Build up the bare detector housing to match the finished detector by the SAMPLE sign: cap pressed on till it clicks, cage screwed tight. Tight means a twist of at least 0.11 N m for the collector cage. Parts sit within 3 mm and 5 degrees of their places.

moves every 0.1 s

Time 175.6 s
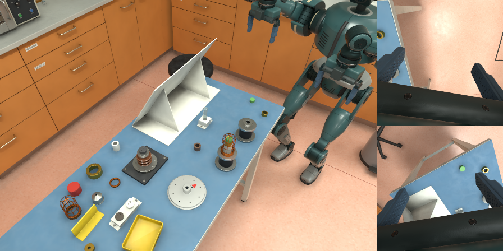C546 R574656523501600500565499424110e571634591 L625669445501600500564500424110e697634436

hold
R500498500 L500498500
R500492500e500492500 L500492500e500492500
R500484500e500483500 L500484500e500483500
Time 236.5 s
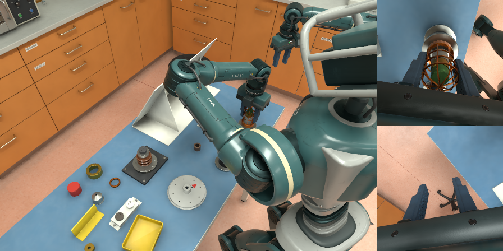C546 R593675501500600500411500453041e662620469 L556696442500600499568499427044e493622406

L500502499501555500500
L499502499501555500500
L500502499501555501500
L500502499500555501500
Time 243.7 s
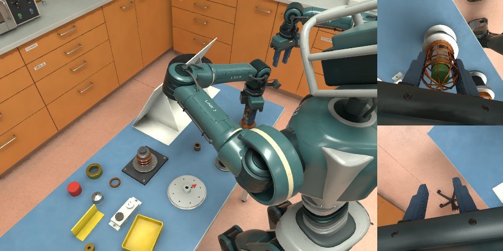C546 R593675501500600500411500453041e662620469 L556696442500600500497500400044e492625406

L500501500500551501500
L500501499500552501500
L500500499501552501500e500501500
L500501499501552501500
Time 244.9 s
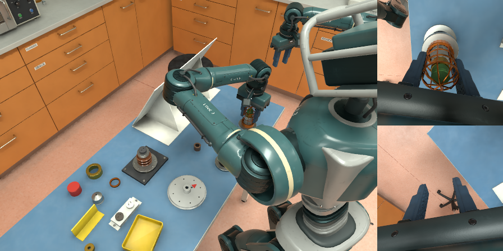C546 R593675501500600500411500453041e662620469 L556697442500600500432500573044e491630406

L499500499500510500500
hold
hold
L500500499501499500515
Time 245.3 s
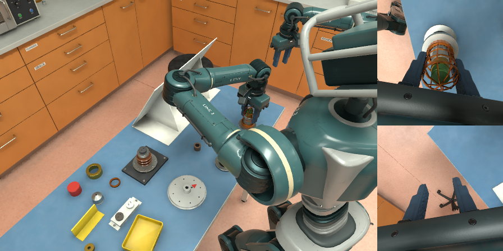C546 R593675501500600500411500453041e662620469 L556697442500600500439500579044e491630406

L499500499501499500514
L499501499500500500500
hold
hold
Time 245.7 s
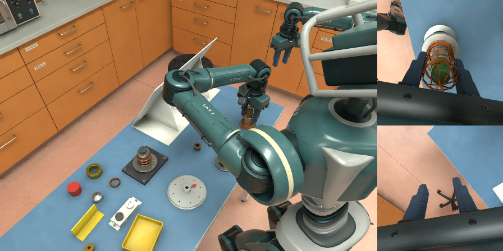C546 R593675501500600500411500453041e662620469 L556697442500600500439500579047e491630406

hold
hold
hold
L500500500500496500500
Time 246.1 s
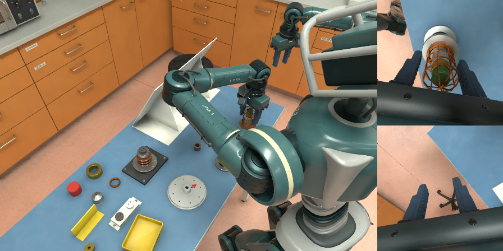C546 R593675501500600500411500453041e662620469 L556697442500600500439500579058e491630406

L500499500500478500500
L500499500500459500500
L500500500500450500500
L500500500500448500500
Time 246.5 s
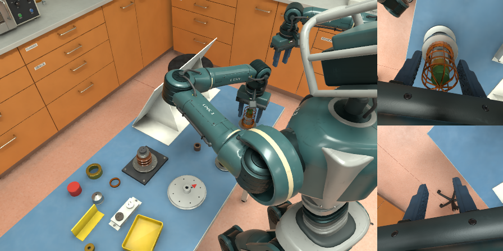C546 R593675501500600500411500453041e662620469 L556697442500600500412500547058e491630406

L500500500501448499500e502493500
L501500500501449499500
L501500500500449499500
L500500500500449500500
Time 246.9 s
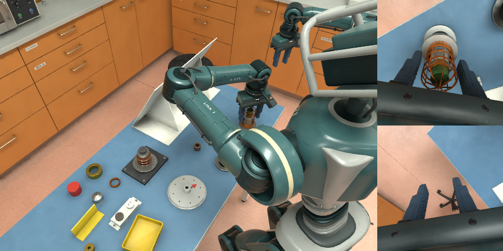C546 R593675501500600500411500453041e662620469 L556697442500600500408500461058e492627406

L500500500500449500500
L500500500500449499500
L500500501500449499500e500494499
L500500501500449500500
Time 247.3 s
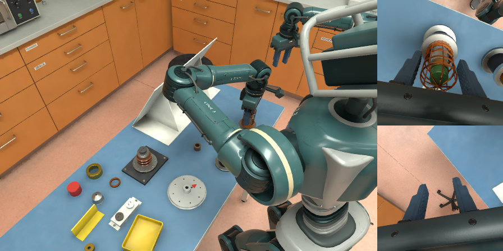C546 R593675501500600500411500453041e662620469 L556697442500600500462500407058e492626406

L500499500500448500500
L500500499500449499500
L500500500501449499500
L500500500500449500500e503492500
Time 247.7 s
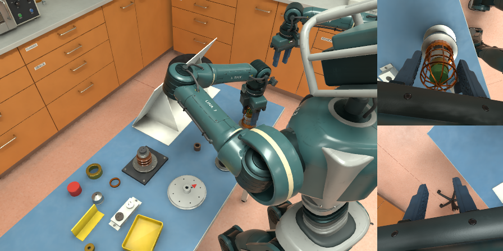C546 R593675501500600500412500453041e662620469 L556697442500600500539500408058e492624406

L500499500500449500500
L500500500500449500500
L500500500500449500500
L500500500500449500500
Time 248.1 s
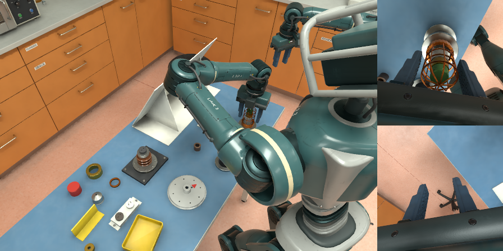C546 R593675501500600500411500453041e662620469 L556697442500600500589500454058e494621406

L500500500500449499500
L500500500501448499500e503490499
L500500500500448500500
L500500500500452500500
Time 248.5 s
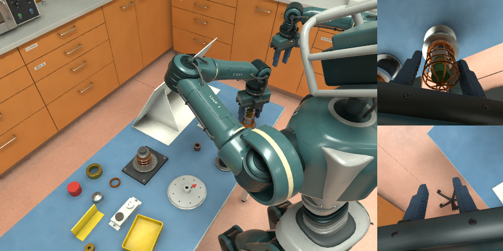C546 R593675501500600500411500453041e662620469 L556697442500600500592500539058e495617405

L500500500500471500500
L500499500500490500500
hold
L500500500
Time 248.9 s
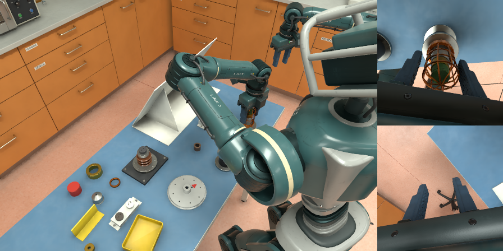C546 R593675501500600500412500453041e662620469 L556696442500600500579500562058e495616405

L500500500500500500495
hold
hold
L500500500500501500460
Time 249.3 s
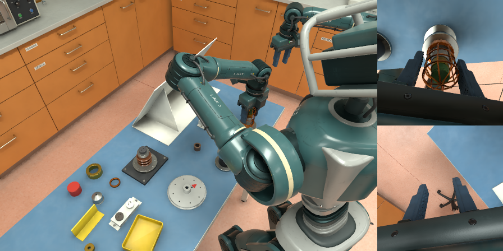C546 R593675501500600500411500453041e662620469 L556696442500600500579500562053e495616405

L500500500500501500460
L500501500500500500460
L500501500500500500490
L500501500500503500490
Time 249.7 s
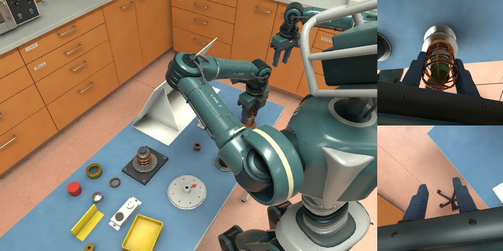C546 R593675501500600500411500453041e662620469 L556696442500600500579500561044e495616405

L499501500500521500490
L499501500500541500500
L500501500500550500500
L500501500500552501500
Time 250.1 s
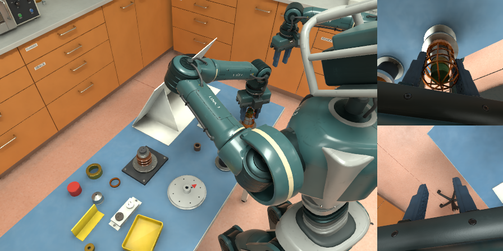C546 R593675501500600500411500453041e662620469 L556696442500600500597500524044e494619405

L500501500500552501500
L500501500500552501500e500504501
L500501500500552501500
L500501500500552501500
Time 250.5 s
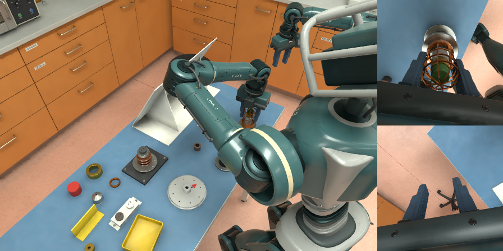C546 R593675501500600500411500453041e662620469 L556696442501600500586499448044e493622405

L500501500500552501500
L500501500501552501500
L501501500501551501500
L501501500501552501500
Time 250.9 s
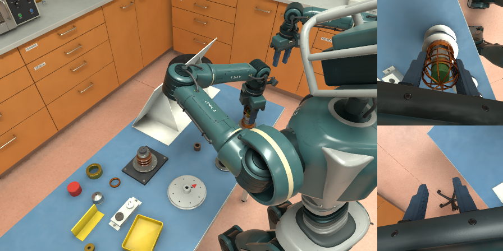C546 R593675501500600500411500453041e662620469 L556696442501600500524499403044e492625406

L501501500501552501500e501502501
L500501500501552501500
L500501500501552501500
L500501500501552501500
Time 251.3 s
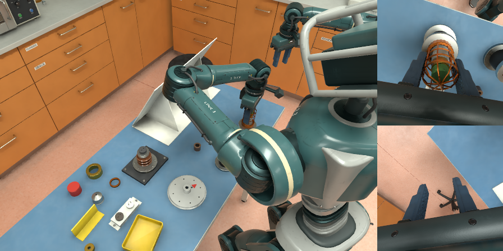C546 R593675501500600500411500453041e662620469 L556696442500600499440500420044e492627406

L500501499501552501500
L500501499501552501500
L500501499501552501500
L500501500500552500500e500501500
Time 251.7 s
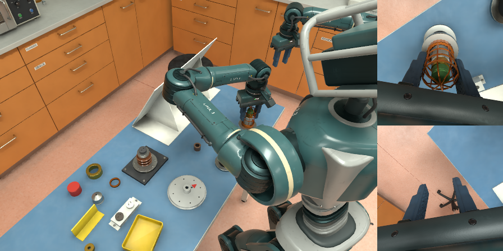C546 R593675501500600500411500453041e662620469 L556696442500600500401500486044e491629406

L500501500500551500500
L500501499501552501500
L500501499501552500500
L500501499500548500500
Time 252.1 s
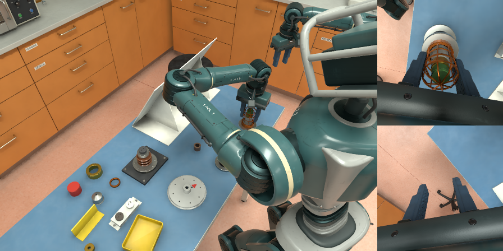C546 R593675501500600500411500453041e662620469 L556697442500600500420500561044e491630406

L500501499500529500500
L499501499501511500500
L499501499
hold
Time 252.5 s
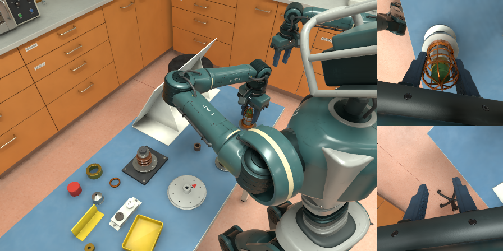C546 R593675501500600500411500453041e662620469 L556697442500600500439500580044e491631406

L500501500500499500514
hold
hold
L500500500
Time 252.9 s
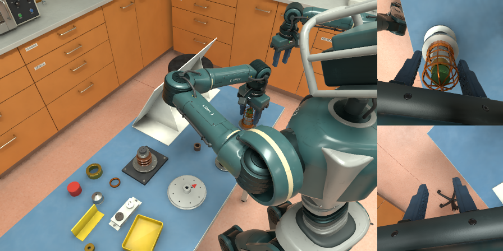C546 R593675501500600500412500453041e662620469 L556697442500600500439500579058e491631406

L500500500501496500500
L500500500500478500500
L500500500500459500500e501494500
L500500500500451500500
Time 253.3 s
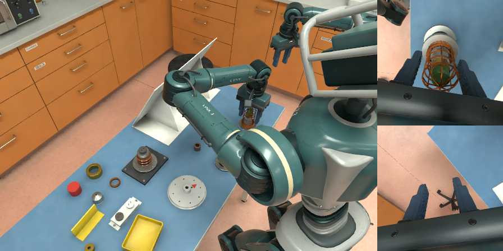C546 R593675501500600500411500453041e662620469 L556697442500600500416500555058e491630406

L500500500500450499500
L500499500500449499500
L500499500500449500500
L500500500500449500500
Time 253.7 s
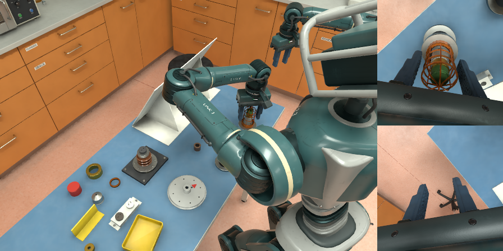C546 R593675501500600500412500453041e662620469 L556697442500600500402500481058e492629406

L500500500501449499500e502493500
L500500500501448499500
L500500500500448500500
L500500500500449500500
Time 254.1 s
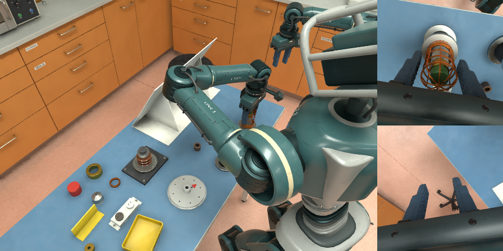C546 R593675501500600500412500453041e662620469 L556697442500600500437500423058e492626406

L500500500500449499500
L500500500500449499500
L499500500500448500500e502493500
L500500500500448500500
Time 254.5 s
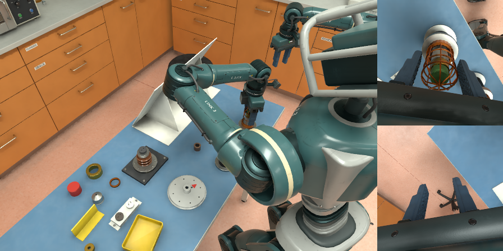C546 R593675501500600500411500453041e662620469 L556697442500600500509500400058e493624406

L501500500500448499500
L500500500500449499500
L499500500500449500500e503493500
L500500500500448500500
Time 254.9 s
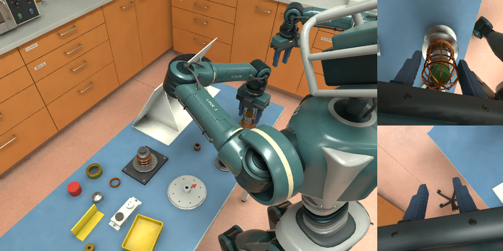C546 R593675501500600500411500453041e662620469 L556697442500600500583500445058e493622406

L501499500500449500500
L500499500500449500500
L500500500500449500500e503490499
L500500500500450500500
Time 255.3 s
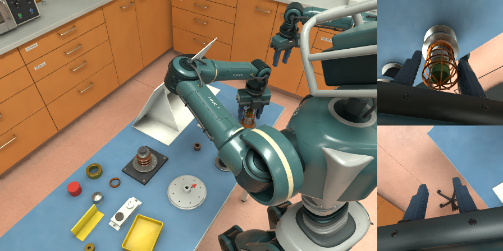C546 R593675501500600500411500453041e662620469 L556697442500600500598500520058e495619406

L500500500501452500500
L500500500501470500500
L500500500500490500500
hold
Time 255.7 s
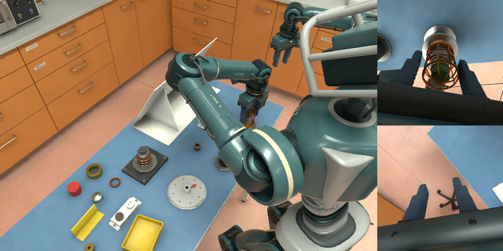C546 R593675501500600500411500453041e662620469 L556697442500600500579500561058e495617405

hold
L500500500500500500495
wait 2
L500500500500500500505
hold
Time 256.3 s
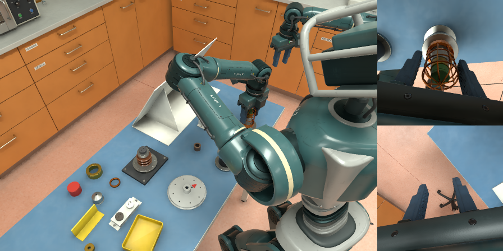C546 R593675501500600500411500453041e662620469 L556697442500600500579500561053e495617405

hold
L500500500500500500460
L500500500500500500460
L500500500500500500460
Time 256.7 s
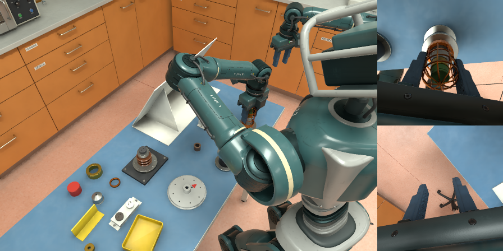C546 R593675501500600500411500453041e662620469 L556697442500600500579500561044e495617405

L500500500500500500490
L500500500500511500490
L500500500500531500490
L500500500500544500500
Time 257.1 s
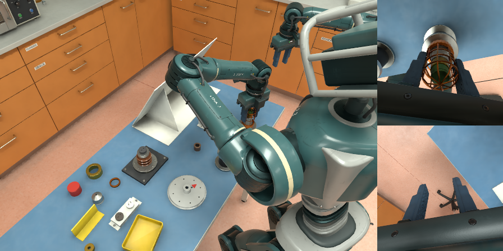C546 R593675501500600500411500453041e662620469 L556697442500600500587500550044e495618405

L500500500500548500500
L500500500500549501500
L500500500500549501500
L500500500500549501500
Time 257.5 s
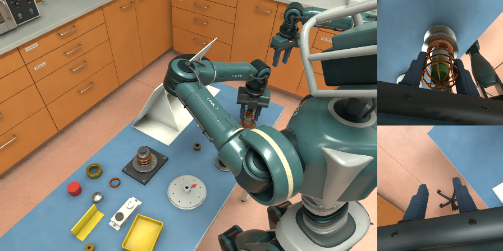C546 R593675501500600500411500453041e662620469 L556697442500600500596500471044e493622405

L500500500500549501500e501501501
L500500500500549501500
L500500500500548501500
L500500500500548501500
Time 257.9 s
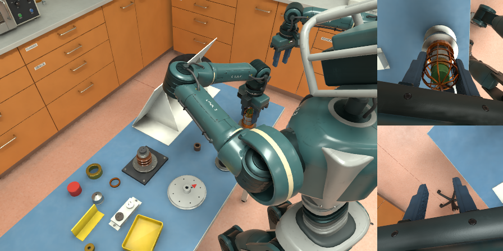C546 R593675501500600500411500453041e662620469 L556697442501600500551499414044e493623406

L500500499501549501500
L500500499501549502500
L500500500501549502500
L500501500500548501500
